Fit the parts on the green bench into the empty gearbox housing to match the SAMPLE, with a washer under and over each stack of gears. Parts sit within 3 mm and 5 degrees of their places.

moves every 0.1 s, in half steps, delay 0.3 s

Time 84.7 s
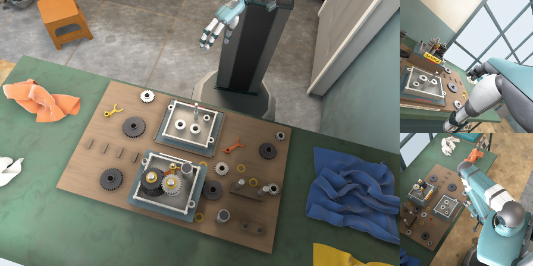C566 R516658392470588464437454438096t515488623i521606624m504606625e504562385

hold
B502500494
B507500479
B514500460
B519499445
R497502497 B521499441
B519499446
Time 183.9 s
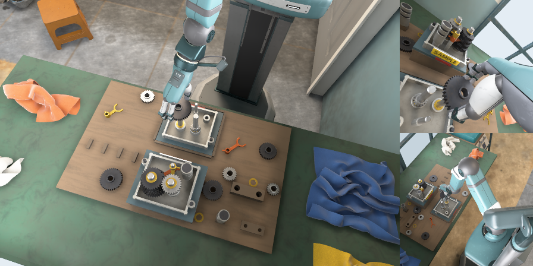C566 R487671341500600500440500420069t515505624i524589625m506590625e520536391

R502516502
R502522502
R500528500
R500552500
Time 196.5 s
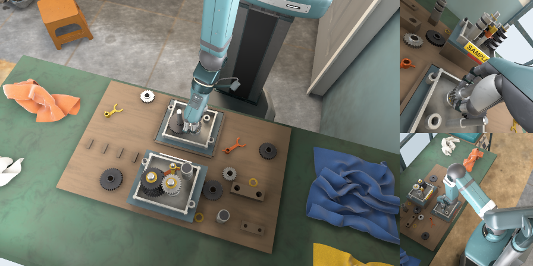C566 R500692337500600500449500414030t515522625i524567626m506567625e519552376

Ri499523499m500522500
Rt500487500i499514500
Ri500505500
hold
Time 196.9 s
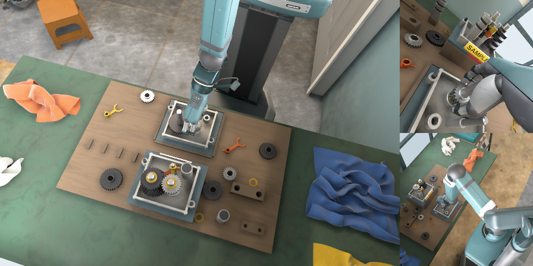C566 R500692337500600500449500414052t515512624i524580626m506579625e519552376

hold
hold
R500492500
R500476500
R497452497
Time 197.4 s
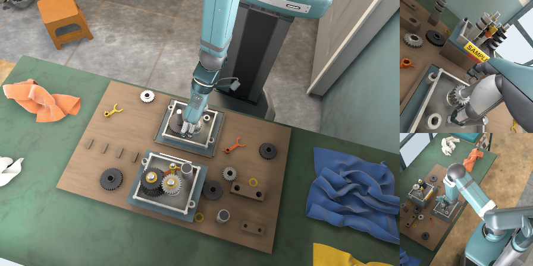C566 R500692337500600500449500414080t515499624i524594625m506594625e519552376

R493426494500502500500
R484414482
R467414464500502500500
R451430446500504500500
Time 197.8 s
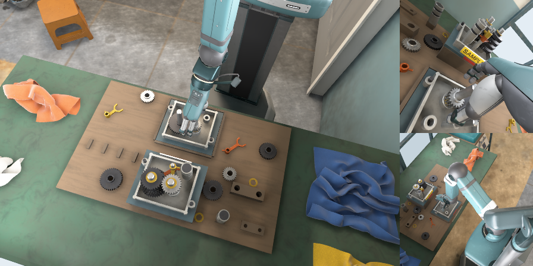C566 R500685336500600500449500414080t515499624i524594625m506594625e520548378

R436456430
R428482422500504500500
R424502419500504500500
R421512424500506500500
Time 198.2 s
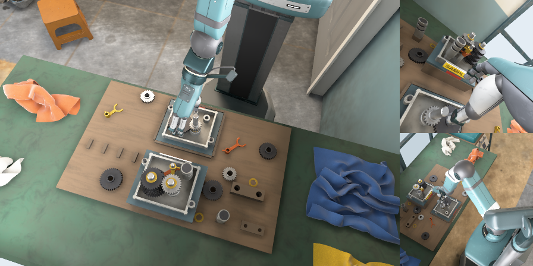C566 R492670328500600500447500415080t515499624i524594625m506594625e524538387

R415518431500506500500
R408518438500508502500
R403520447498508502500
R399520458498510502500
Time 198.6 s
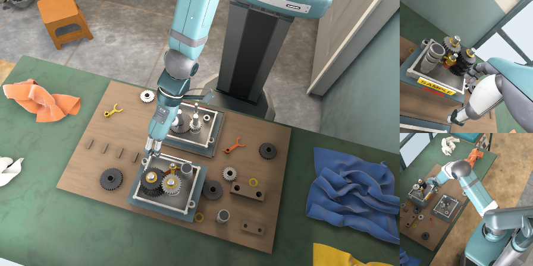C566 R477670312501600501445501417080t515499624i524594625m506594625e519545382

R395522466498510502500
R394526470498510502500
R398536472498510502500
R409548477500508502500
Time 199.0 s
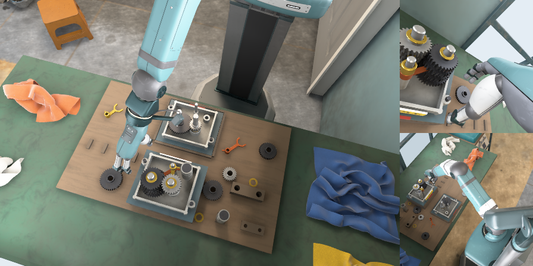C566 R457674302501600501440501420080t515499624i524594625m506594625e511558377

R426562481500506502500
R452568487498504502500
R477564495
R492544500
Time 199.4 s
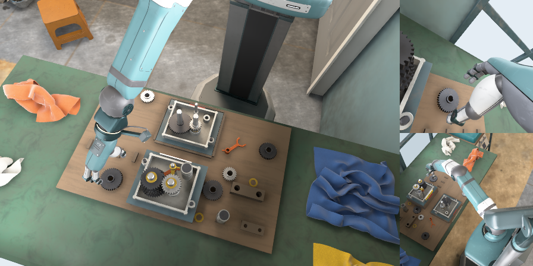C566 R438682296501600501435501424080t515499624i524594625m506594625e502576375

R498520502
hold
R500502502500500500500
hold
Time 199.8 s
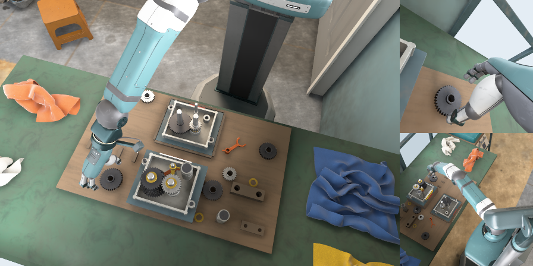C566 R433692295500600500434500425080t515499624i524594625m506594625e499592374

R500500500
R500512498
R500532498
R500552498
R498556498
R500550500
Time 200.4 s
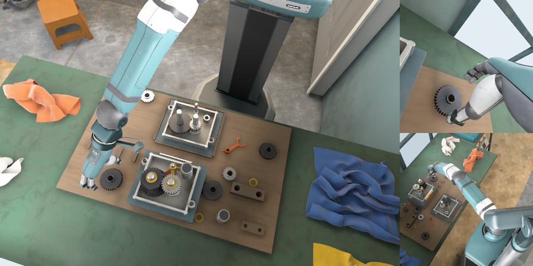C566 R433693295500600500434500425080t515499624i524594625m506594625e499593374

R500536500
R500520500
R500508500
hold
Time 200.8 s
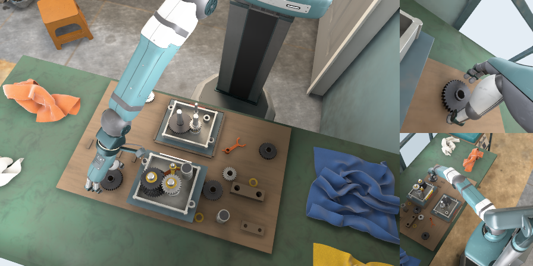C566 R433704294500600500434500425080t515499624i524594625m506594625e499604374

hold
Rt500505500i500495500m500495500
hold
Ri500495500m500495500
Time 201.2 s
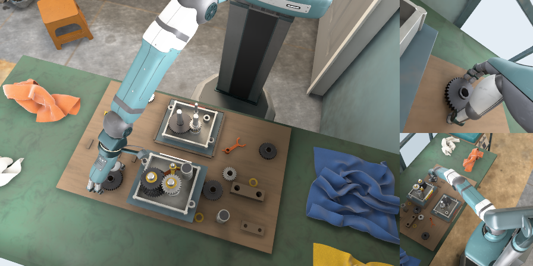C566 R433706294500600500434500425080t515499624i524594625m506594625e499607374

Rt500504500i500495500m500495501
Rt500504500i500495500m500495501
Rt500504500i500495500m500495500
Rt500504500i500499500m500495500
Rt500499500m500495500
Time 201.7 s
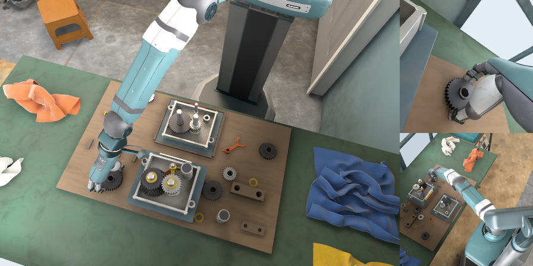C566 R433706294500600500434500425068t515505624i524587625m506589625e499607374

Rt500499500m500495500
Rt500506500i500496500m500497500
Rt501513499i499493500m500495499
Rt501519499i499491500m500492499
R500494500t501517499i499491500
R500478500t501518499i499489500m500490499
R507454506
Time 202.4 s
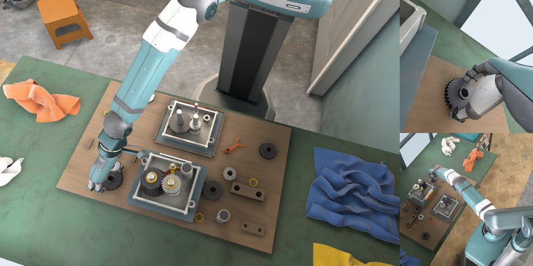C566 R433706294500600500434500425062t515508624i524585625m506585625e499607374

R519426517
R538414531
R557416548500498500500
R572428562
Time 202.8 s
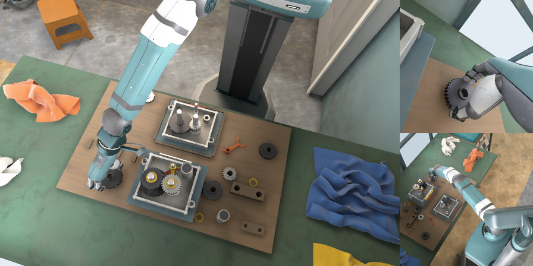C566 R434701295500600500434500425061t515508625i524584626m506584625e499601374

R579438567
R582444570502496498500
R584448571
R585452569502496498500
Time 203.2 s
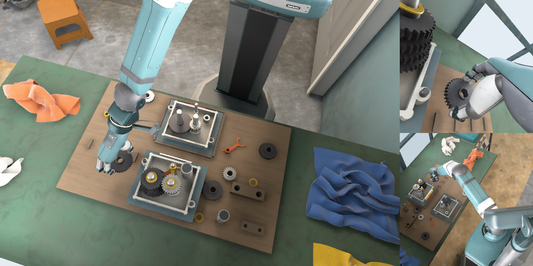C566 R446685305499600499434499425061t515508625i524584626m506584625e502573376

R585452569
R584454571502496498500
R586456573502496498500
R586462571502496498500
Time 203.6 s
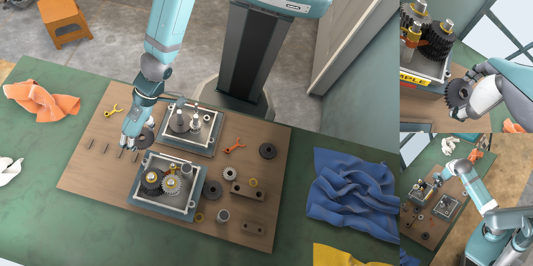C566 R463675320499600499436499423061t515508625i524584626m506584625e509553382

R583472568500494498500
R568494554
R542520532
R518530512
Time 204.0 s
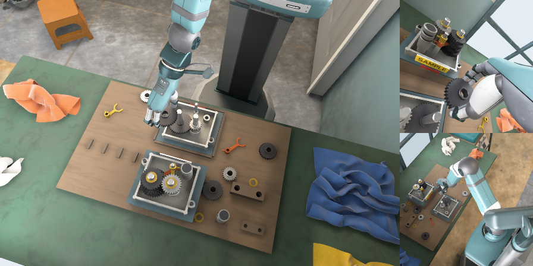C566 R480667334500600500438500421061t515508625i524584626m506584625e518538391

hold
R502502500
hold
hold
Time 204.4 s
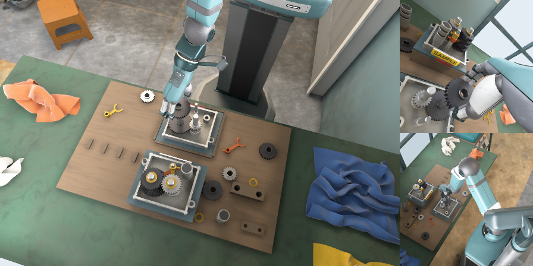C566 R487671341500600500439500420061t515508625i524584626m506584625e521535392

R500508500
R500518500
R500524500
R498528500
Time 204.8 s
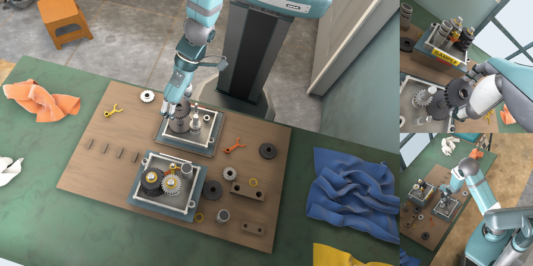C566 R487671341500600500440500420061t515508625i524584626m506584625e521536391

R500542500
R500558500t500519498i499491499
R500568500
R500566500
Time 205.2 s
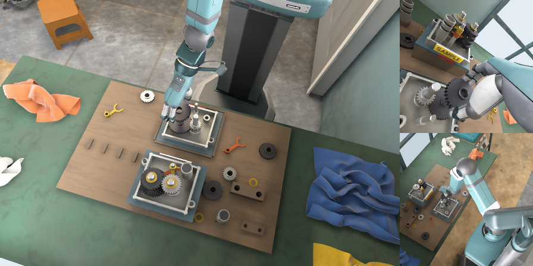C566 R487677341500600500440500420061t515508625i524584626m506584625e518539388

R500546500
R500524502
R500508502
hold
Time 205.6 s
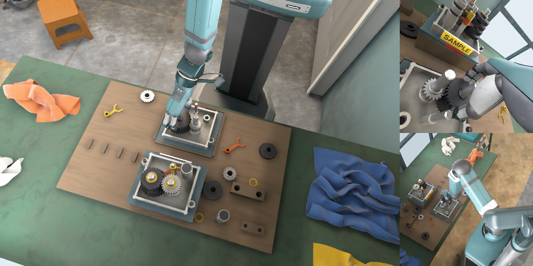C566 R487689340501600500440500420061t515508624i524584625m506584625e513550382

hold
R500500500t500514499i500493500m500493499
Rt500505500i500498500m500498500
Rt500499500i500501500m500501500
Rt500497500i500503500m500503500
Rt500495500i500505500m500505500
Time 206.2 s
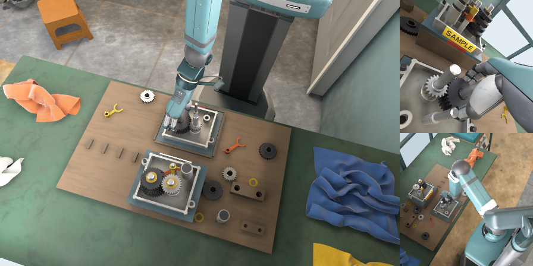C566 R487692341500600500440500420061t515508624i524584625m506584625e512553380

Rt500495500i499507500m500507500
Rt500497500i499504500m500505500
Rm500502500
hold
hold
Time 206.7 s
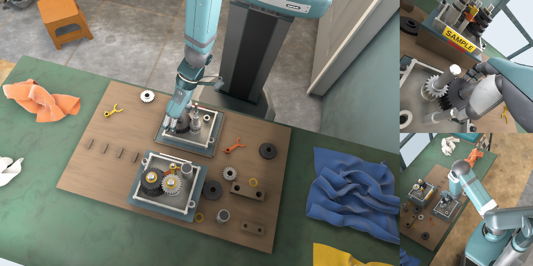C566 R487692341500600500440500420073t515502625i524591626m506591626e512553380

R500496500
R500484500
R500468500
R500444500
R500426500
R502428502
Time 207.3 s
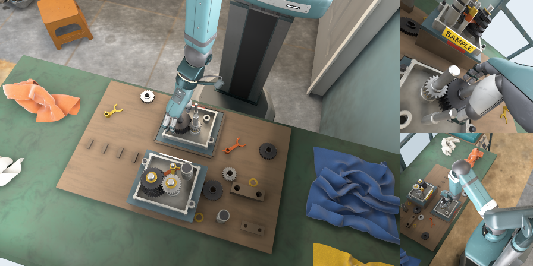C566 R487691340500600500440500420075t515502624i523591626m506592626e512552380

R500444500
R500470500
hold
hold
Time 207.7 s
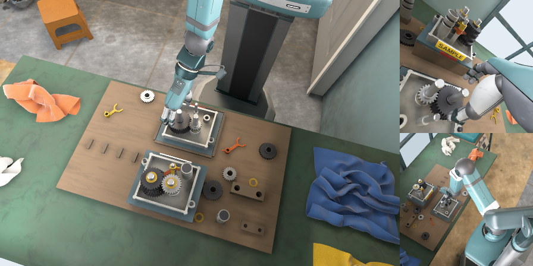C566 R487678341500600500440500420075t515502624i523591626m506592626e517541387

R500500500
R500496498500498500500t500506500i500495500m500494500
R508480494500496500500t500512500i500489500m500488500
R522464485500494500500i500489500m500488500
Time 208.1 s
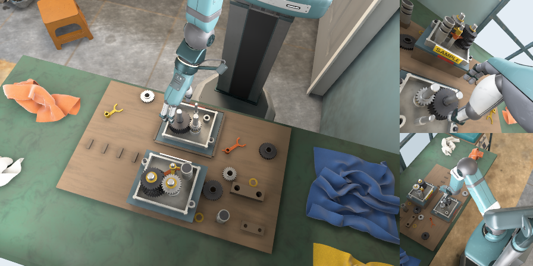C566 R487674341500600500440500420075t515502624i523591626m506592626e519538389

R548474468498486502500t500511500i500489500m500488500
R572494453495480505500t500510500i500488500m500488500
R582512447486476509500t500509500i500489500m500494500
R579520450477478511500t500509500i500494500m500494500
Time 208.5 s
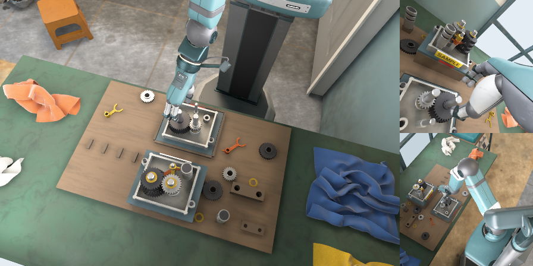C566 R490670339500600500442500418053t515512625i523581626m506580626e522536391

R573524457473480512500t500503500i500497500
R571526459471482512500m500499500
R576532454473480510500t501504499i500496499m500497499
R579538450480480508500t500502500i500499500m500499500
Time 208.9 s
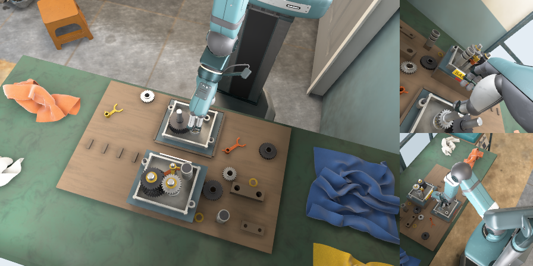C566 R503671329495599491454490412033t515522625i523570626m506571626e528538384

R574548453489480504500
R563552459496484501500
R541554474498490500500
R519546488
